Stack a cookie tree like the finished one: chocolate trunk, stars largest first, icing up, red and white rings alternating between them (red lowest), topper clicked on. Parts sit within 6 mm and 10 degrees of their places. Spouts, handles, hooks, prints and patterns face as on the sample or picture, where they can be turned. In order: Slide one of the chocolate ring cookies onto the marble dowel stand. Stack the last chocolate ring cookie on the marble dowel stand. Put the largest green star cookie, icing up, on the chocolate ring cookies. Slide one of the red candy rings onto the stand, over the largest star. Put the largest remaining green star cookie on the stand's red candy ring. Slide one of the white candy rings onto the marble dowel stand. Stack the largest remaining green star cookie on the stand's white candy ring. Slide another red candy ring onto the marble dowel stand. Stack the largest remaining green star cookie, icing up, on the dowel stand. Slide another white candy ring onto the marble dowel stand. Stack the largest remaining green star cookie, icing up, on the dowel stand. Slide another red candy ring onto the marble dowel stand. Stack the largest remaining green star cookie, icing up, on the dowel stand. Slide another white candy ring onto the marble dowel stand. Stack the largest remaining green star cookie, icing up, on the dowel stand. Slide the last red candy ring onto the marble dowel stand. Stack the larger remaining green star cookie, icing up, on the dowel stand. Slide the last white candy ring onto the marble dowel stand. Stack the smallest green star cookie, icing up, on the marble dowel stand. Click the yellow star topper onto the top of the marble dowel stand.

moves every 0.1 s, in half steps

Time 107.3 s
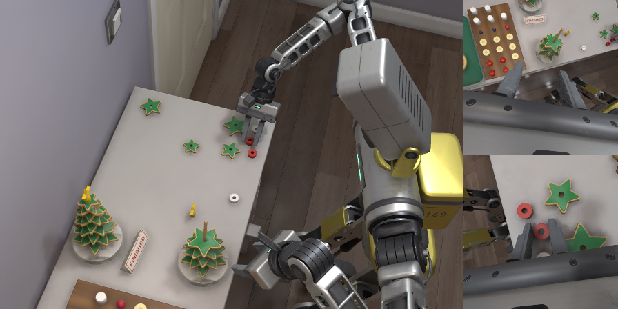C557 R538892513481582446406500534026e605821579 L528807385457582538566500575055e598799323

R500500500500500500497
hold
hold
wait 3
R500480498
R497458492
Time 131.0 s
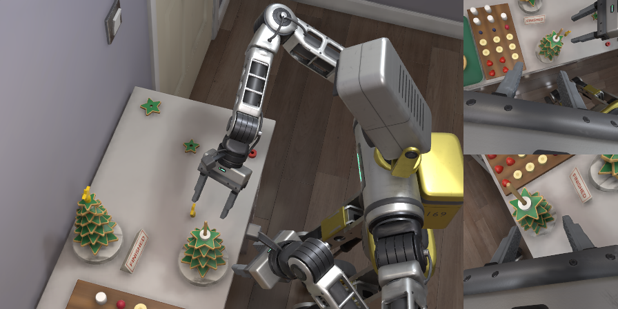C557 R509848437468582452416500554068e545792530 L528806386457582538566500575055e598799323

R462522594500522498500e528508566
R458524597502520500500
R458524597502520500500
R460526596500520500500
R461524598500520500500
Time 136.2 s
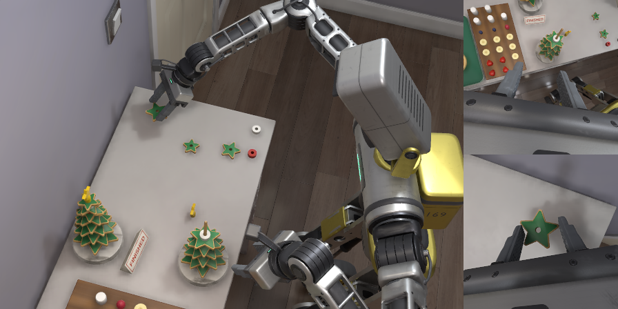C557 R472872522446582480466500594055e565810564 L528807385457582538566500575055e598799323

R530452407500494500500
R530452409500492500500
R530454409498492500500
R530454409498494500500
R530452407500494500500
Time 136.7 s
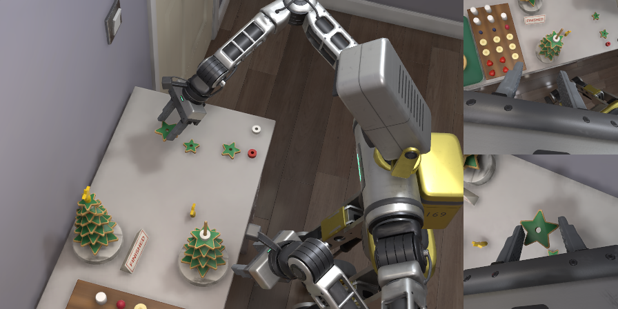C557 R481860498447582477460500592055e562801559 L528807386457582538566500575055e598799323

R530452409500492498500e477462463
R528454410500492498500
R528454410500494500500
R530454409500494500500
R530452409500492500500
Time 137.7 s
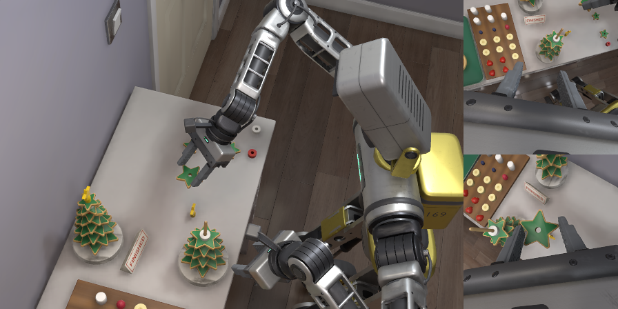C557 R497834448451582470448500585055e550783531 L528807386457582538566500575055e598799323

R534472405500494500500
R531484403500494500500e492478420
R530496407498494500500
R524508431
R515518457500498500500
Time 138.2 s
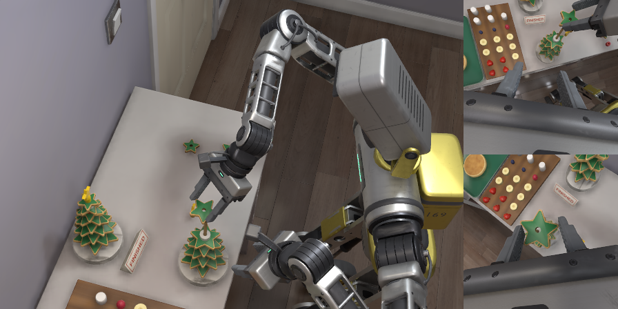C557 R506831424453582468444500583055e548778512 L528807385457582538566500575055e598799323

R505514481
hold
R500500500
hold
R500502500
R502510500
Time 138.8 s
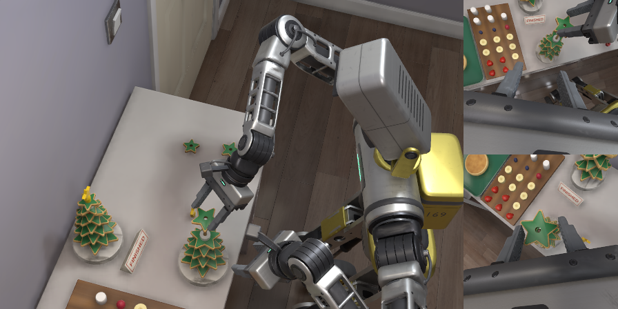C557 R506833421453582468443500583055e547779509 L528807385457582538566500575055e598799323

R504520499
R502528500
R500536500
R500552500
R500562500
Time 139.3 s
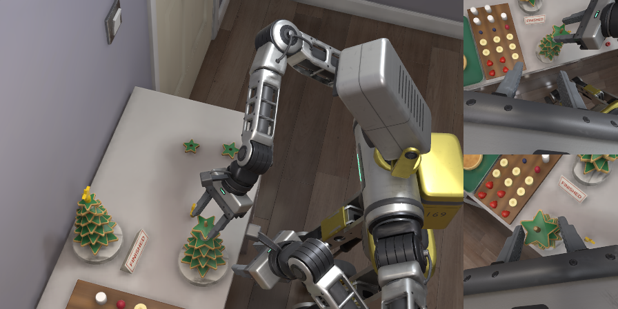C557 R507844421453582468443500582055e545782508 L528807385457582538566500575055e598799323

R500554500
R500536500
R500518500
hold
hold
hold
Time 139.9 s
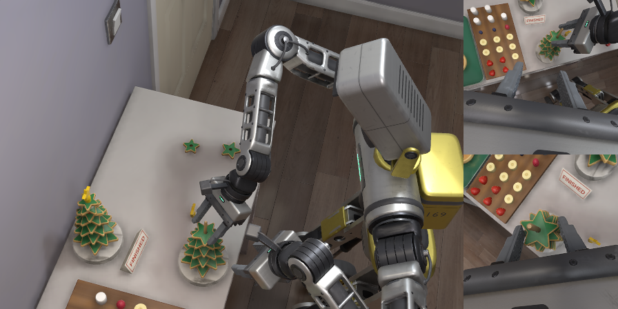C557 R507851421453582468443500582055e544785507 L528807385457582538566500575055e598799323

R500498500500500500513
hold
hold
hold
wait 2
R507480505500500500497
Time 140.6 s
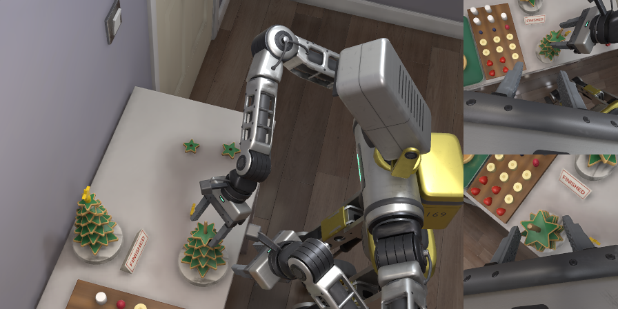C557 R507850421453582468443500582068e544785507 L528807385457582538566500575055e598799323

R517458513500500500496e516472520
R530442533e525462538
R535442551500496500497e529466560
R525474569500484500500
R511514581500474500497
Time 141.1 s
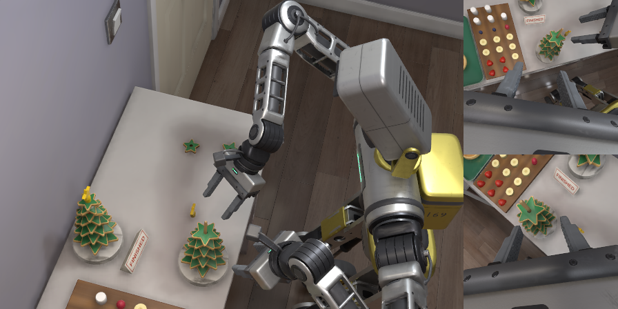C557 R513839434455582464437500578058e549779521 L528807385457582538566500575055e598799323

R502540591500470500500
R500546593500468500497
R507548594500468500500e533554606
R513548595500470500497e544552600
R523550593502470500500
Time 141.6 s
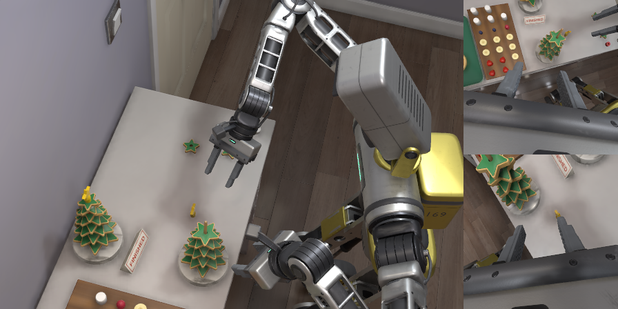C557 R516852459467581452418500557052e557793550 L528806385457582538566500575055e598799323

R533550592502468500497
R542548588500468500500
R550548585500468500497
R557548581502468500500
R559548579502468500497
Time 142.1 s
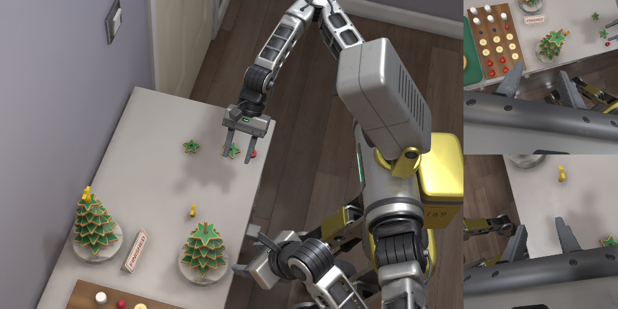C557 R529865483482582445405500530043e576809571 L528807386457582538566500575055e598799323

R553550572502472500500
R547554567500476500497
R535560561500486500500
R524564555502494500497
R516556544
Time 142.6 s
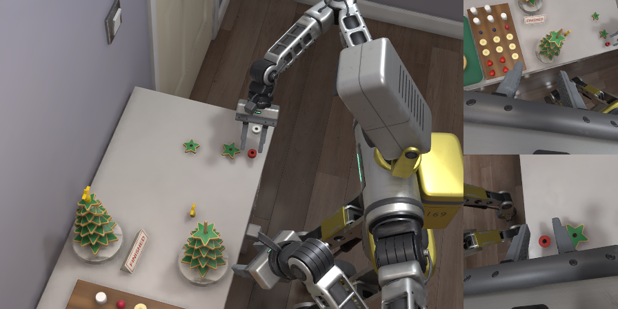C557 R539881499491582443401500516037e595818578 L528807386457582538566500575055e598799323

R510542531
R505522515
hold
hold
hold
hold
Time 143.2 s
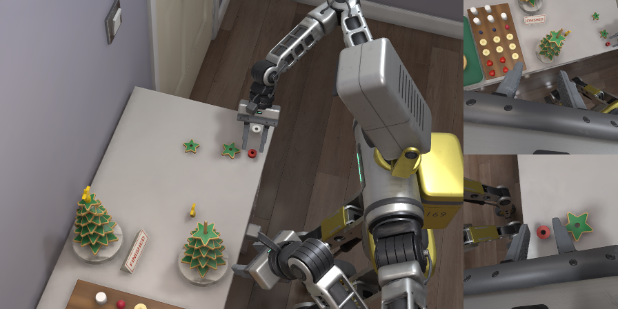C557 R540885502491582443401500516037e598820578 L528807385457582538566500575055e598799323

R500514500500502500497
R500530500
R498536500500500500497
R498530500
R500518500500500500497
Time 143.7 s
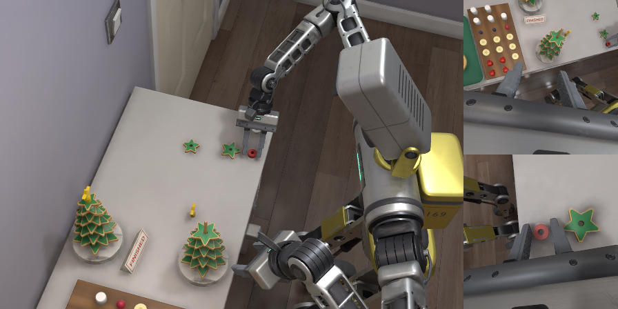C557 R540892502491582443401500517028e595820578 L528807385457582538566500575055e598799323

hold
R500500500500500500497
hold
R500500500500500500497
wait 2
R502500500500500500496
R500500500500500500509
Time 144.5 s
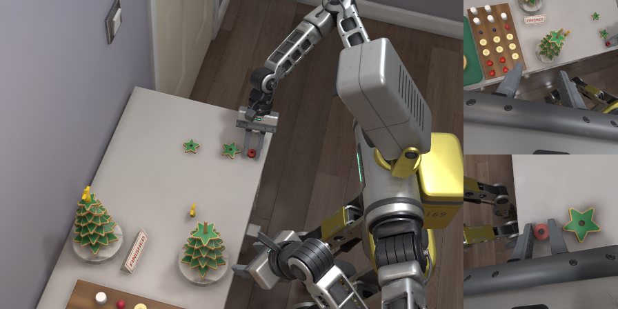C557 R540892502490582443401500517024e595820578 L528807385457582538566500575055e598799323

R500500500
hold
hold
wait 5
R500478498
R497456494
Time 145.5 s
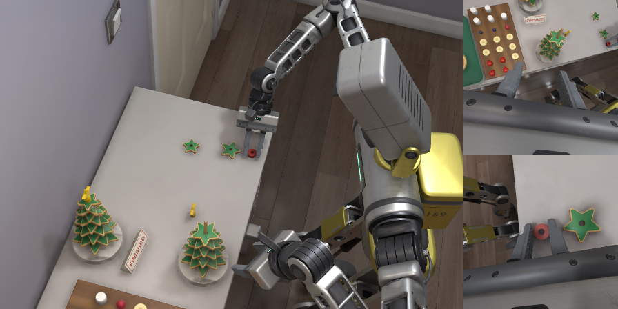C557 R540890502490582443401500517024e596820578 L528807386457582538566500575055e598799323

R489438473
R481428449e460476491 Le502500500
R473430430e431466480
R469436420e420462472
R469438418e421460467
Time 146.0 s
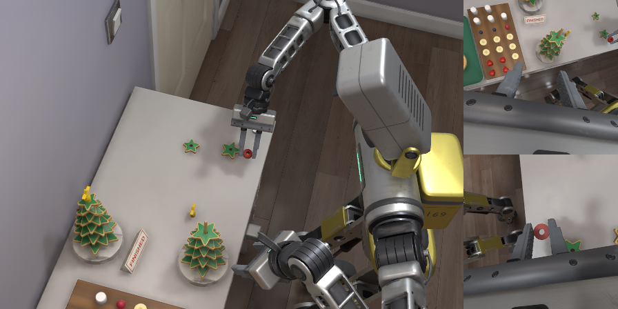C557 R534873488491582444401500517024e583813574 L528807385457582538566500575055e598799323

R469438418e424460461
R469440418e424458451
R469440416e429456446
R469440418e437456442
R469438418e442458437
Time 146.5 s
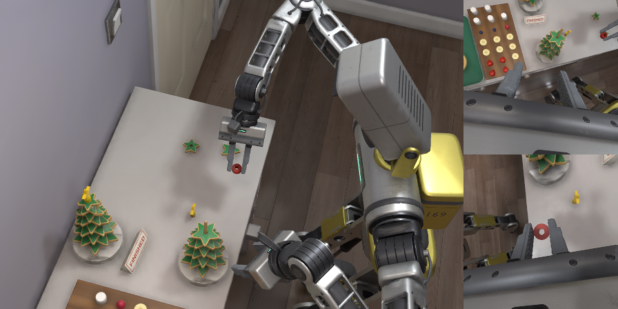C557 R526856466491582444401500517024e563802560 L528807385457582538566500575055e598799323

R467438419e447460432
R467440419e453462429
R469440418e459464428
R469438418
R469442416
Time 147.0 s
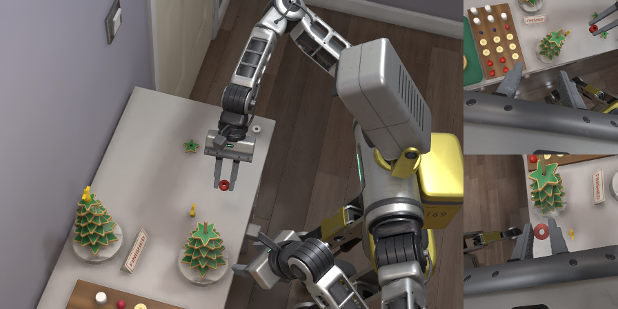C557 R517839443491582444401500517024e551791541 L528806386457582538566500575055e598799323

R466448415
R466460413
R466474415
R474498434
R484514456
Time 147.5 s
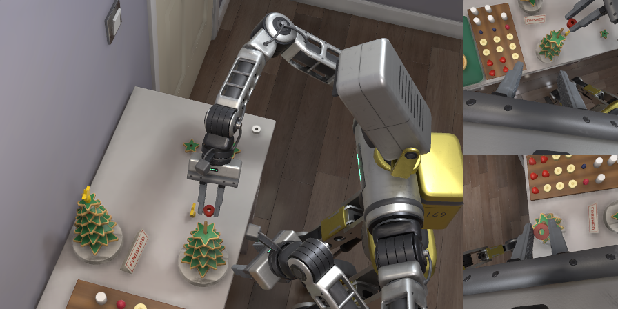C557 R509831421491582444401500516024e543789518 L528807385457582538566500575055e598799323

R493516481
hold
hold
hold
R500510500
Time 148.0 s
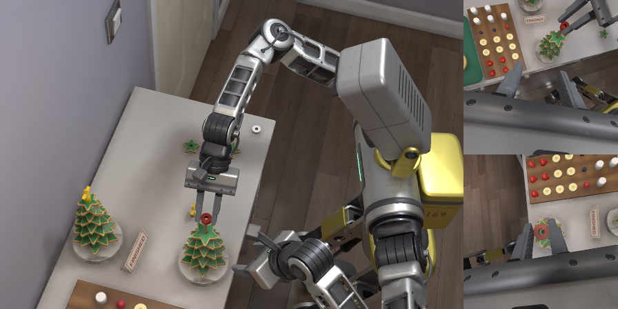C557 R508833419490582443401500517024e542790516 L528807385457582538566500575055e598799323

R500520500
R500526500
R500530500
R500544500e496510501
R500552500
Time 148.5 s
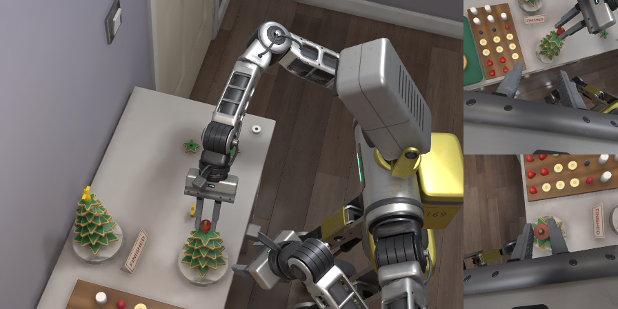C557 R508842419490582443401500517024e541792516 L528807385457582538566500575055e598799323

R500546500
R500532502
R500516502
hold
hold
hold
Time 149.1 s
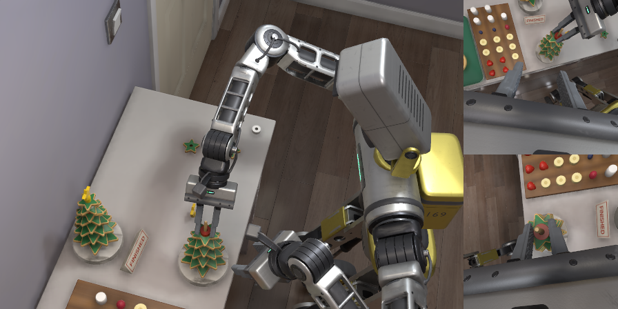C557 R508848419490582443401500517024e540795516 L528807385457582538566500575055e598799323

R500500500500500500537
hold
hold
hold
hold
hold
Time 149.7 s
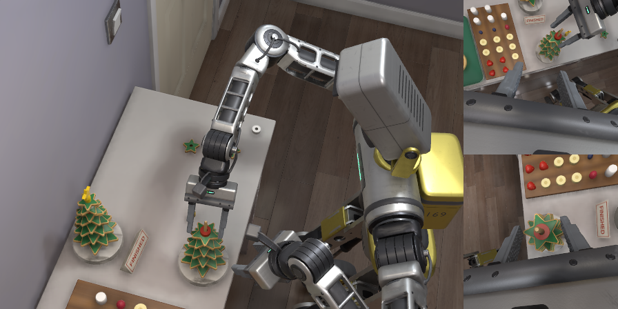C557 R508848419490582443401500517061e540795516 L528807385457582538566500575055e598799323

R501490506
R503472518
R508466545
R514478577500502500500
R515500597500510500500
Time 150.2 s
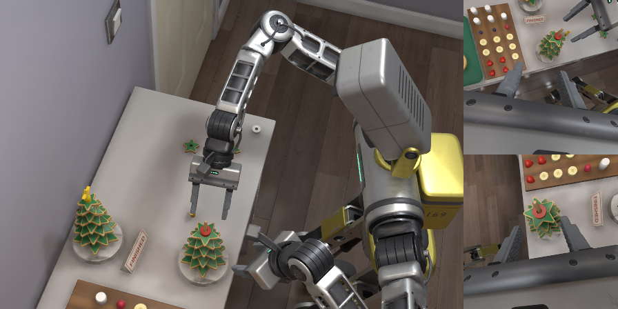C557 R510843431489582443402500518061e543793526 L528807385457582538566500575055e598799323

R516524603500518500500
R518540600500524500500e546496585
R518546600502524500500e549500581
R516546601502522500500e553508578
R516546601500522498500e556516575
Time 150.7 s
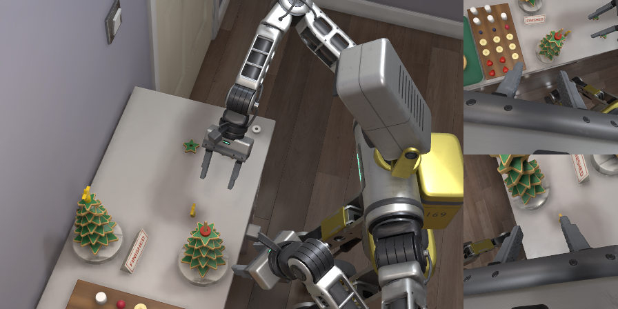C557 R515854459477582447408499539061e556793549 L528807385457582538566500575055e598799323

R518546600500524498500
R518546600500524500500
R518546600502522500500
R516546601502522500500e575556566
R515548597502522500500
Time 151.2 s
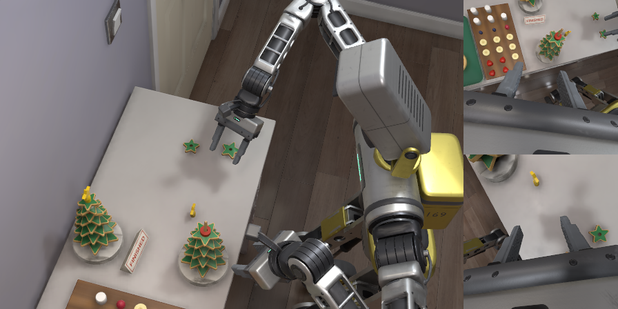C557 R519866486466582453418500558061e575803569 L528806385457582538566500575055e598799323

R516550589500520500500
R514554577500514500500e571554536
R512562567
R508562555502502500500
R507550541
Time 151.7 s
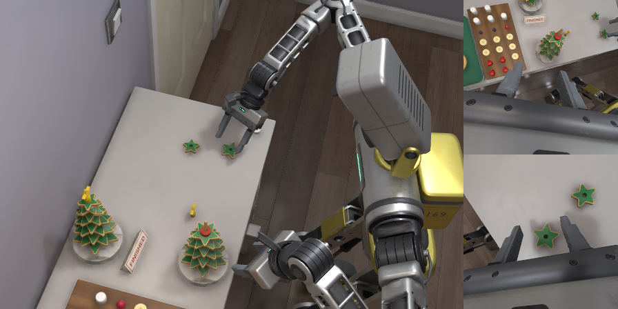C557 R523881504462582456424500565061e592816577 L528807386457582538566500575055e598799323

R505532526
R502514512
hold
hold
R500516498500500498497
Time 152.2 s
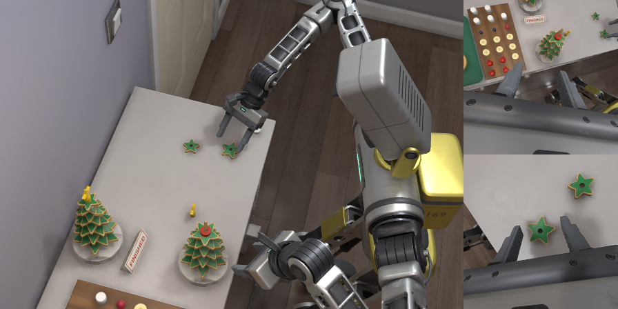C557 R523885507462582456424500565061e594818578 L528807385457582538566500575055e598799323

R500530498500500498496
R500536500
R500530500500500500497e491512497 Le500500500
R500518500
R500506500500502500497
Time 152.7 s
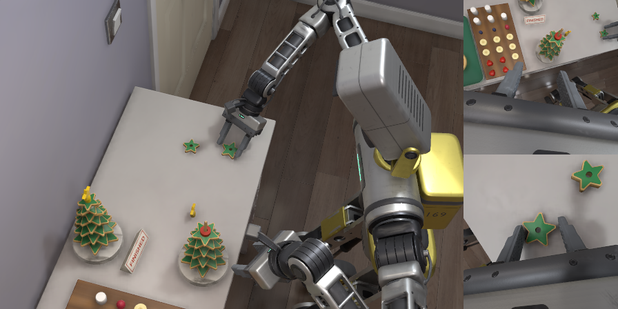C557 R523892507463582456424500565051e591819577 L528807386457582538566500575055e598799323

hold
R500500498500500500497
R500500500
R500500500500500500497
hold
hold
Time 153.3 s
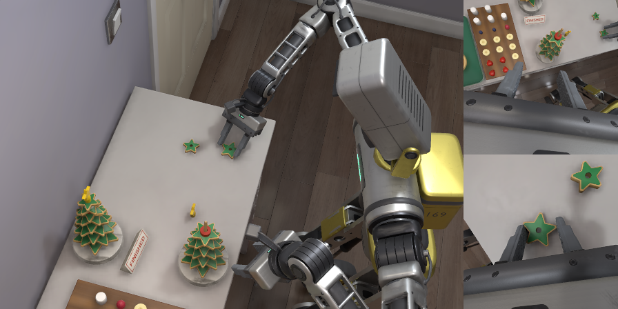C557 R523892506463582456424500565048e591819577 L528807385457582538566500575055e598799323

hold
hold
R500480500
R499458494
R495438472500496500500
R491426449500492500500
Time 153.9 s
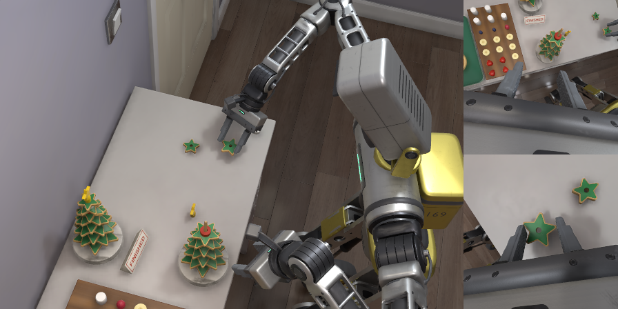C557 R522882502464582455423500564048e592818577 L528806386457582538566500575055e598799323

R485426429500490500500
R484432420500490500500
R483436416500490500500e425460465
R485436415500490500500e428456460
R485436415500490500500e431456453
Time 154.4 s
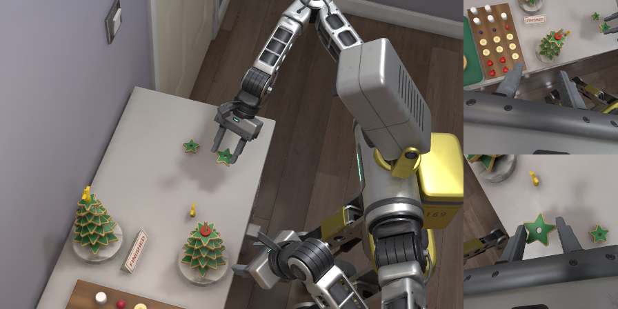C557 R518863481468582453417500556048e574809569 L528807385457582538566500575055e598799323

R483438418500490500500e436458450
R483436418498490500500e441458445
R483436418498488500500
R485436415500488500500
R485436415500490500500
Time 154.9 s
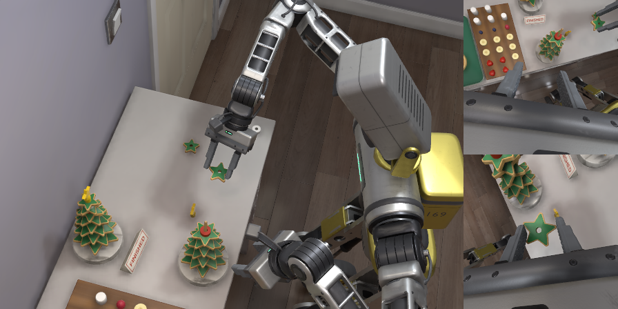C557 R514846458473582450412500547048e558798554 L528807386457582538566500575055e598799323

R485436415500490500500
R483440416500488502500
R482446412498486502500
R481454408498488500500e467478417
R481472406500490500500e470482410
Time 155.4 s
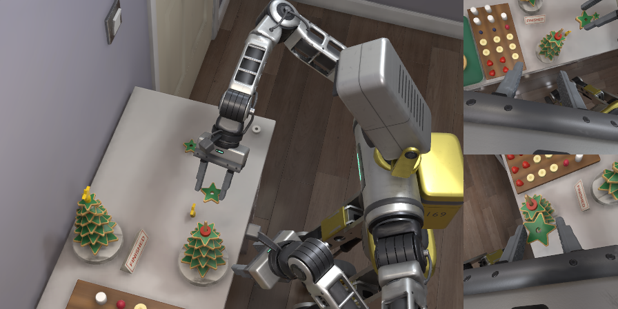C557 R509832434479582447407500537048e547791533 L528807386457582538566500575055e598799323

R481486406500492502500
R487506427498494500500
R490516457
R495514483
hold
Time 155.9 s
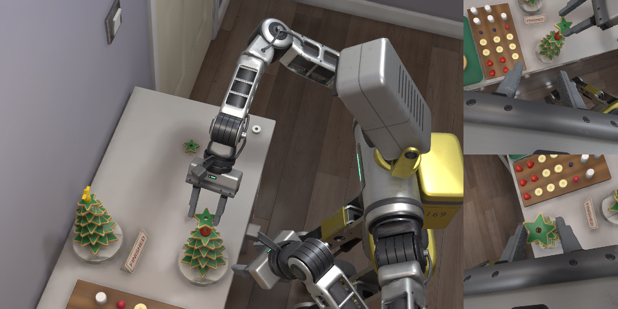C557 R507833420481582446406501534048e542791517 L528807386457582538566500575055e598799323

hold
hold
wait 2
R500508500
R500518500
R500524500500498500500
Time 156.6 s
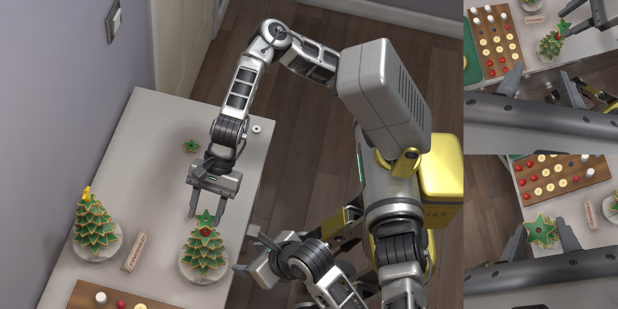C557 R507834420481582446406500534048e542792517 L528807385457582538566500575055e598799323

R500526500
R500534500
R500540500
R500536500
R502526500
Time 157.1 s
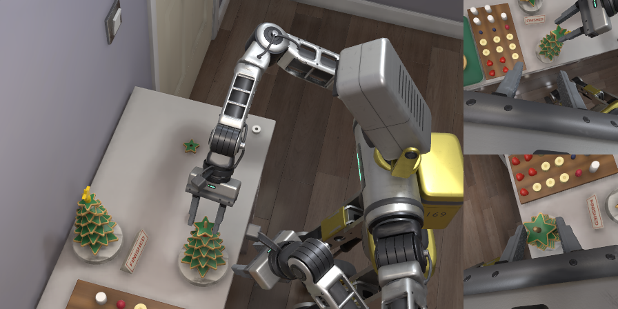C557 R507844420481582446406500533048e540796518 L528807385457582538566500575055e598799323

R502512500
hold
hold
R498502500502500500514
hold
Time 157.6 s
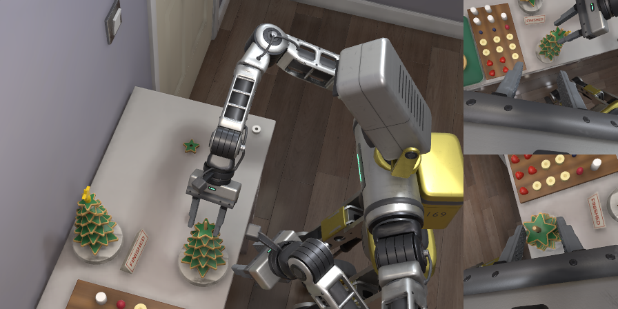C557 R507846420481582446406500533062e540796518 L528807385457582538566500575055e598799323

hold
hold
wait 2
R506480511500500500497
R511464527
R521466559498502500497
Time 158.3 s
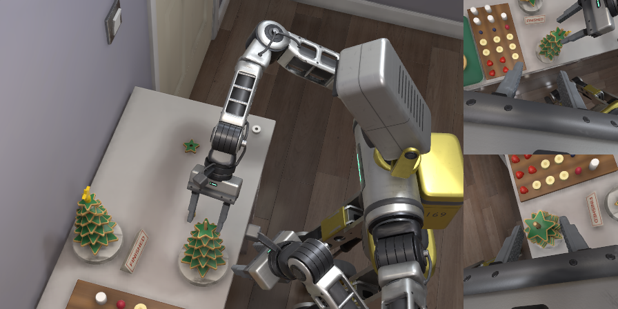C557 R508842422481582446406500533059e541795520 L528807385457582538566500575055e598799323

R532484586e532488586
R534506600500502500497e539496595
R534526600502504500500
R534534600502506500497
R534536600500506500500
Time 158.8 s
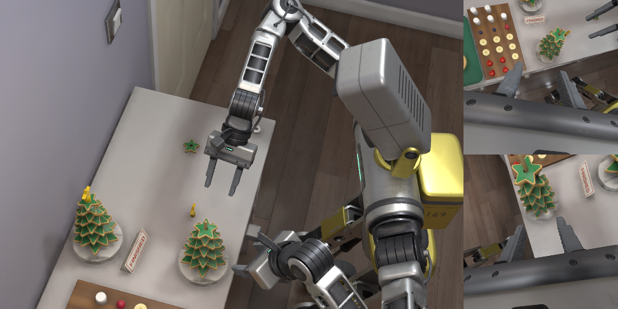C557 R516843445479582446407500536050e552795545 L528807385457582538566500575055e598799323

R536536601500506500497
R536538599502506498500
R534536600502504498497
R534536600500504500500e588538570
R534536600500506500497
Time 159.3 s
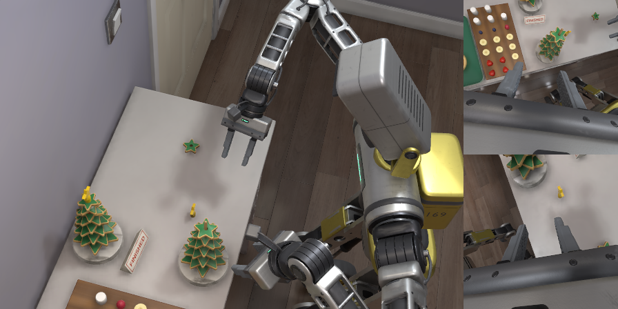C557 R525853472476582447409500541044e573805568 L528807385457582538566500575055e598799323

R534536598502506500500
R534536598502506498497
R534536600
R534536600500504500500
R534536598502506500500
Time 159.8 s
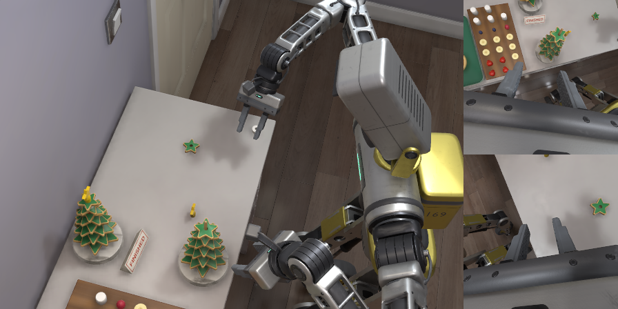C557 R534862499474582448411500545038e603819579 L528807385457582538566500575055e598799323

R531538596502508500500
R530542590e594536491
R523558569500504500500
R514570544
R508566523
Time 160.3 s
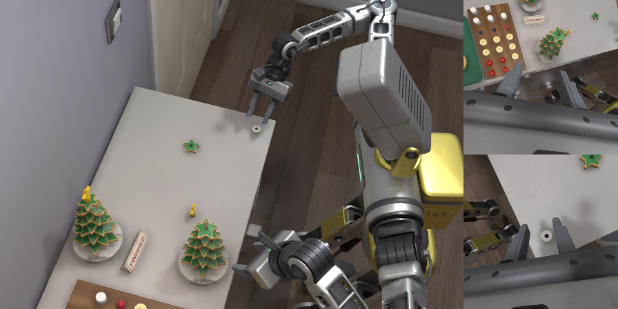C557 R542875521471581450413500550038e624826578 L528806386457582538566500575055e598799323

R503550508
R500528500502500500500
hold
R500502500
R500500500
R500502500500500500497
